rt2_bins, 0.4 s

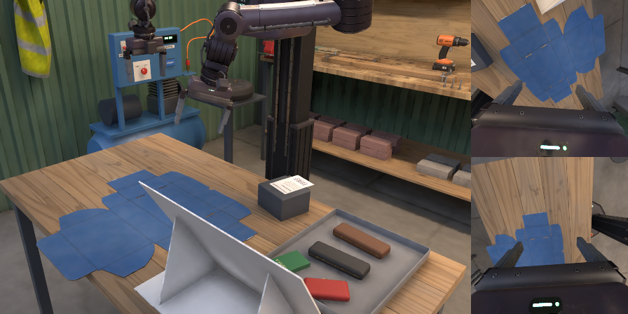R 451 -167 357, 0 -5 -100, -100 4 0, 110. L 511 169 291, 20 -22 -95, 81 -51 29, 110. Base. Camera 1174 979 666, -64 -65 -41, -71 70 1

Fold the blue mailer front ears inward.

0 128 128 128 128 128 128 0 112 160 147 145 147 169 0 128 128 128
